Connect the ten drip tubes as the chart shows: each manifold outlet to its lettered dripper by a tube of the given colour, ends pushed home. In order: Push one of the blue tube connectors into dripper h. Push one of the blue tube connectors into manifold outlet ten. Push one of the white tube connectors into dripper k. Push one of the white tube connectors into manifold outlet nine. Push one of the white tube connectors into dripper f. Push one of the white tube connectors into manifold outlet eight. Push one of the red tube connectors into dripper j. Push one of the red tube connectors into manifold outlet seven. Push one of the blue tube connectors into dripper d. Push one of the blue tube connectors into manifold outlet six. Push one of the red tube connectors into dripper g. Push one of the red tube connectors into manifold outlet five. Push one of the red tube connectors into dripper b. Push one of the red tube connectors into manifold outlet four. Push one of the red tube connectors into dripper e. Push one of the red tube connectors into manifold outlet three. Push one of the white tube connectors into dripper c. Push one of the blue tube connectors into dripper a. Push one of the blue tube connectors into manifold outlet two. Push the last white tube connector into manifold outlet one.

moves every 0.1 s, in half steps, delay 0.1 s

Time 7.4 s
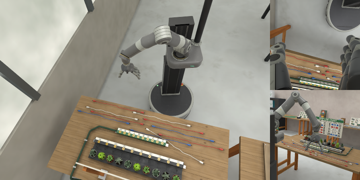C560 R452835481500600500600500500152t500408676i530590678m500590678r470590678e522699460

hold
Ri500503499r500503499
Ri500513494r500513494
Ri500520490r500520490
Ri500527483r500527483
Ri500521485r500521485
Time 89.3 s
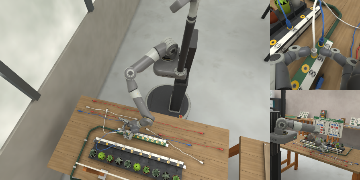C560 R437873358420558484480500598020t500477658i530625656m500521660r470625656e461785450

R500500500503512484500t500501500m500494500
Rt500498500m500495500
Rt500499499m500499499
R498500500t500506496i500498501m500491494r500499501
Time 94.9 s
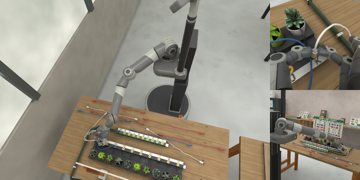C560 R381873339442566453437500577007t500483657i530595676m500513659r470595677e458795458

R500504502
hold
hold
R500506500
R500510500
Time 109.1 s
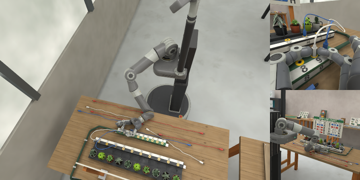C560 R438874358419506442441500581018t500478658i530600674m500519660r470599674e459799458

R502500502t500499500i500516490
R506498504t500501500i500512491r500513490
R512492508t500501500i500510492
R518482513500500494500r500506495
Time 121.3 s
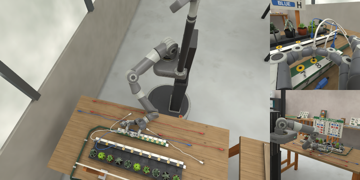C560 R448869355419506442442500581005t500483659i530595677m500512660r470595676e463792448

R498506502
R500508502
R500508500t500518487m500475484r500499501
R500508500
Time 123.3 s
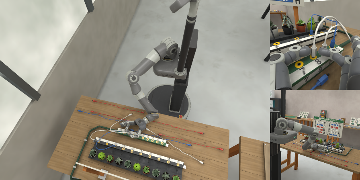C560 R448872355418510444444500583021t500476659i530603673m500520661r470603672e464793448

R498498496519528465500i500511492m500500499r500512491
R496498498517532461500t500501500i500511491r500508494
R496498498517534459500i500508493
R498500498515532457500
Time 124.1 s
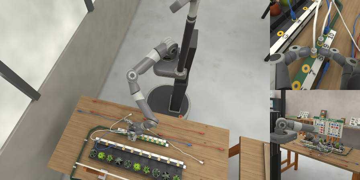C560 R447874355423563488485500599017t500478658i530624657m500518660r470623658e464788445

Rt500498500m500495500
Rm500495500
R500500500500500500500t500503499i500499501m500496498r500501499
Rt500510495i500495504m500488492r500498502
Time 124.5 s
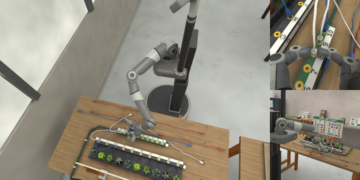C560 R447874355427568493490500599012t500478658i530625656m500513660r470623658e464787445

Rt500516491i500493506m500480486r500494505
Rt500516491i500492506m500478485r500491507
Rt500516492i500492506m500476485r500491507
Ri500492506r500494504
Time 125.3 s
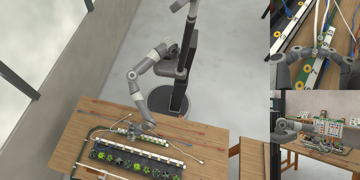C560 R447874355427568493490500600007t500482657i530608669m500513659r470608670e464787445

R502474490502496500500i500492504r500496502
R505460478506492500500i500493504
R509456458510488500500
R512456440512482502500i500495503r500496502e523484469
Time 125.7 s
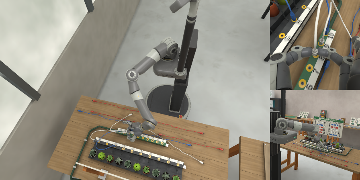C560 R447869353427568492487498599007t500483657i530599674m500513659r470605672e465784444

R515462423508472500500r500495502e521494473
R517472415502464500500
R515490413496458500500r500495502
R515508417490456498500r500495502
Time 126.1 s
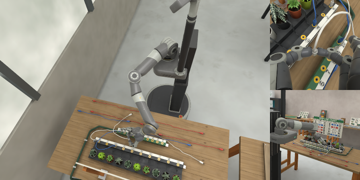C560 R450861336430569482468491594007t500483657i530595676m500513659r470599674e470782437

R512522434488460498500
R508530452488466498500
R505532470490476500500e491524516
R502530486492486500500
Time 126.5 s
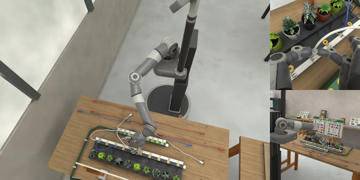C560 R453865320439568459443497582007t500483657i530594676m500513659r470595676e470783437

R502526496
R500516500
hold
R500504502
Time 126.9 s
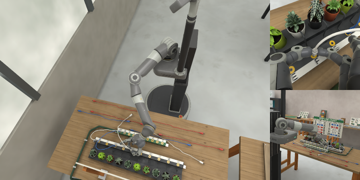C560 R454870318441566454438499578007t500483657i530595676m500513659r470595676e470787438

R500502502500498500500
hold
hold
hold
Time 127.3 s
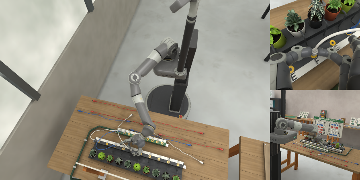C560 R454870318441566453437500578007t500483657i530595676m500513659r470595676e469787439

R500502500
R502506500
R502510500
R500510500
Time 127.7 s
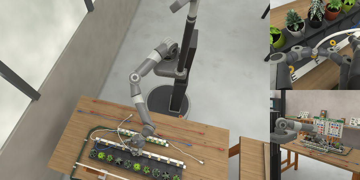C560 R454871318441566453437500578007t500483657i530595676m500513659r470595676e470788439

R500512500
R502512500
hold
hold
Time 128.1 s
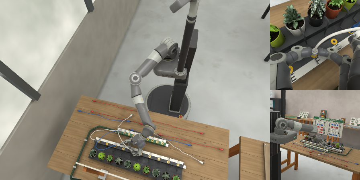C560 R454873318441566453437500578007t500483657i530595676m500513659r470595676e470789438

hold
hold
R500506500
R500510500
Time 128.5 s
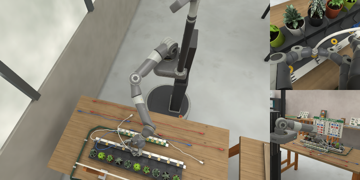C560 R454873318441566453437500578007t500483657i530595676m500513659r470595676e470789438

R500514502
R500516502
R500518502
R500522500
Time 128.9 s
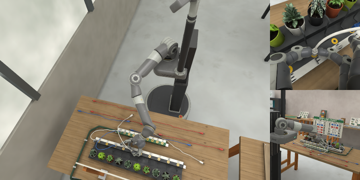C560 R454874318441566453437500578007t500483657i530595676m500513659r470595676e471789438

R500524502
R500526502
R500524502
hold
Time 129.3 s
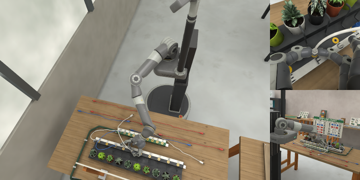C560 R454876318441566453437500578007t500483656i530595676m500513659r470595676e471790437

hold
hold
R500512502t500508496m500485492
R500502502t500501500m500498500
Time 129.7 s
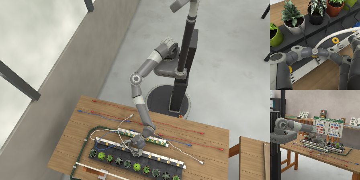C560 R454876318441566453437500578007t500483656i530595676m500513659r470595676e471790437

R500500502t500499500m500501500
Rt500498500m500502500
Rt500496500m500502500
Rt500495500i500507497m500506500r500507497
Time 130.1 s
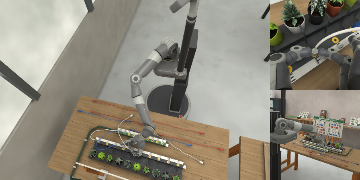C560 R454876318442566453437500578011t500481657i530595676m500515659r470595676e471790438

Rt500494501i500517491m500506500r500516491
Rt500498501i500519489r500517491
R500498500i500516489r500516490
R500492500i500514490r500514490
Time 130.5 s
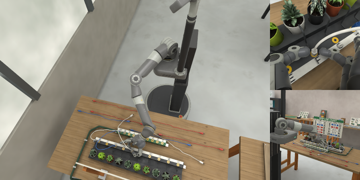C560 R454876318441566453437499578022t500476657i530609669m500521660r470608669e471790438

R502482502i500510492r500511491e494496504
R504466506502500496500i500507494e486486510
R510450512504498492500e479472517
R517438527504496488500r500502498
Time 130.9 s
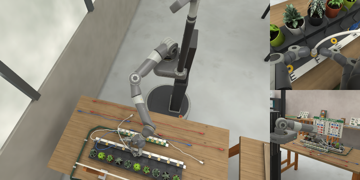C560 R455870319443568453437500578022t500476658i530623658m500522660r470623658e468786440

R522440549507496484500i500501499
R525452573509496480500
R527468591511494476500e447462576
R530482607511494474500e447472588
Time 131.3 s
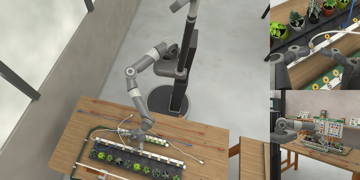C560 R459860329452575455435504576022t500476658i530624657m500522660r470624657e460778449

R528492617511494474500e451476596
R528496619513494474500t500502499i500499501m500497499r500499502e457480600
R528498619515494475500t500501500i500501500m500499500r500501500e467480591
R520500615519496477500t500502499i500499501m500497499r500499501e475478581
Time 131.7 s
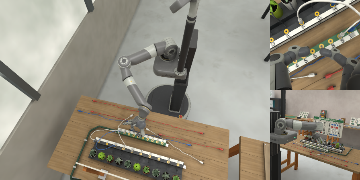C560 R466857354469586459433511573022t500476658i530624657m500521659r470624657e449773470

R508500610523498479500t500500501i500499500m500500501r500499500
R485500601527502481500i500500499r500501499e490464554
R461500591531504485500i500505496m500501501r500505496e494470544
R441508580534502487500i500505496r500505496e497480528
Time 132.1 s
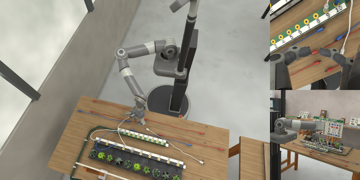C560 R467857378482594472433509574020t500477658i530620661m500520660r470621661e445767486

R430520570534504487500i500505496r500502498e499486516
R440540560532504489500i500502498e500504498
R454556552528502491500
R473562537520502493500i500501499r500502498
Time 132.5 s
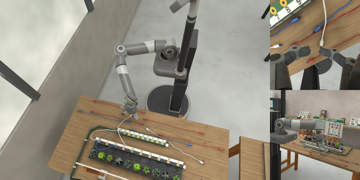C560 R453863396491600498436496576020t500477658i530623658m500520660r470623659e444766490

R489562524514502496500i500503497r500503497
R498548512508502498500i500503497
R500530504
R500514502i500503497e500514500
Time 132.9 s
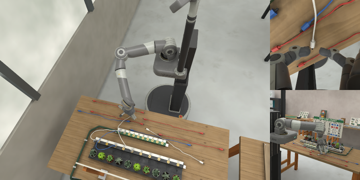C560 R450875400495600507436492577020t500477658i530623659m500520660r470622659e444771487

Re500510500
hold
hold
R502510502498500504500
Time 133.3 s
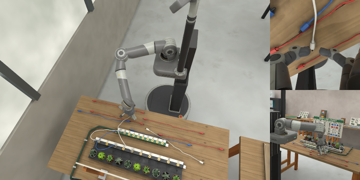C560 R450876400495600507436491577020t500477658i530622659m500520660r470622659e444772488

R502520502496502506500
R506528502494502508500
R506534502492502508500e500524508
R504530502494502506500e500524506
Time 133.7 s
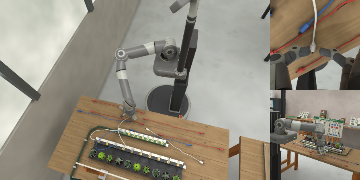C560 R451880401491599504437491577020t500477658i530622659m500520660r470622659e444773488

R502522502
R502516500
R500510500
hold
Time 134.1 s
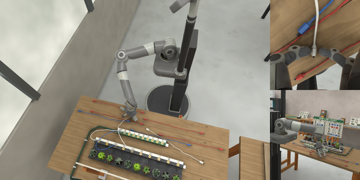C560 R451885401488599502438491578020t500477658i530622659m500520660r470622659e444777489

hold
Rt500505499i500502498m500496500r500503498
R500500500m500495500
Rt500505500m500495500
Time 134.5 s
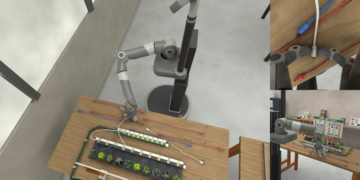C560 R451886401488599502438491578016t500479658i530622660m500518660r470623658e444778489

Rt500504500i500503497m500495500
Rt500503500m500495500
Rt500499500m500498500
Rt500501498i500502498m500496497r500498502
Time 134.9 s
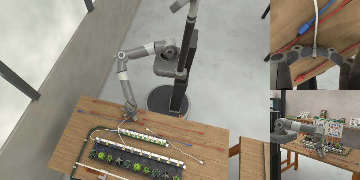C560 R451886401488599502438491578008t500482658i530621660m500513661r470625657e444778489

Ri500501499r500496504
Rt500504498i500501499m500495498r500494505
Ri500501499m500495498
Rt500505499i500501499m500494498
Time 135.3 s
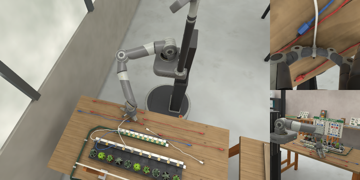C560 R451886401488599502438491578007t500482657i530619662m500513660r470619662e444778489

Rt500505498i500501499m500493496r500496503
Ri500501499m500492496r500496503
Rt500506497i500501499m500491495r500496503
Rm500490495r500496502
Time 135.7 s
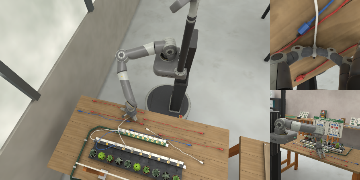C560 R451886401488599502438491578007t500483658i530616665m500513660r470615665e444778489

hold
R500496500498500502500t500507497i500502498m500488494r500498502
R502488500496500504500
R502472498494500508500t500508496i500502498m500487493r500497502
R502454494488502514500t500509495i500503498m500486492e497468516
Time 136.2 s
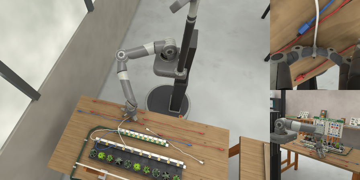C560 R451885401487599500438491578006t500483658i530613667m500513660r470612667e444777489

R502430488483502523500e497454520
R501412484479502529500i500503497m500484491r500498501e499442516
R501398472475502531500e502436508
R503396464473502533500t500510494i500499500m500483489r500497502e506440496
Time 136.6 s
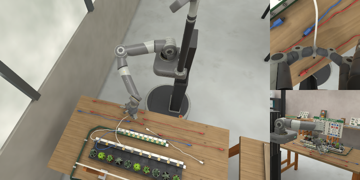C560 R451867397468594486441492580006t500483658i530614666m500512661r470608669e444763493

R502404454473502535500t500511494i500494504e507456480
R502422442471502537500i500492505m500482488r500497502e507474464
R502448432469500539500e508498446
R502470428469498541500t500512493i500494503m500480487r500498501e510522434
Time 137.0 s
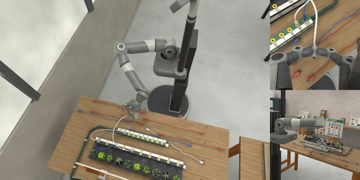C560 R451848386445577468444494583006t500484658i530608669m500512661r470605671e446757486

R502496428467498541500i500496502r500498501e511546426
R498516428465498543500t500513492i500496502m500479486r500497502e515572421
R494534432466496545500
R494550436467496543500i500497502m500478485r500497502
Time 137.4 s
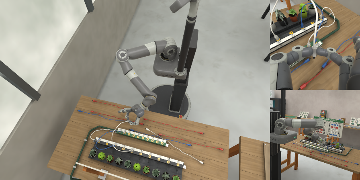C560 R451846371428551453444497583005t500484658i530603672m500512661r470603672e448765474

R494556444469496539500
R494560454473496535500t500514491i500497502m500477484r500497501
R495558466479496529500t500515491m500476483
R497556478487498518500
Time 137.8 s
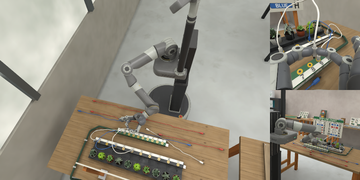C560 R449856358419517443443500582005t500484658i530600674m500512661r470600674e454787460

R498548490494498510500t500516490i500498501m500475482r500498501
R500540498
R498530502i500497501m500474481r500497501
R500520502500500500500
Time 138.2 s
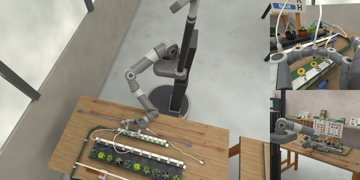C560 R448867355419506442441500581005t500484658i530598675m500512661r470597675e460798455

R500510500
Ri500499501r500499501
hold
hold
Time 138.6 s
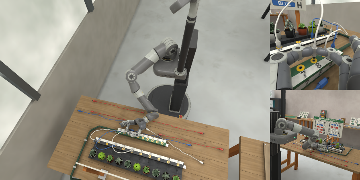C560 R448869355419506442441500581005t500484658i530596676m500512661r470595675e461799455

hold
R500502500
R500508500
R500510500
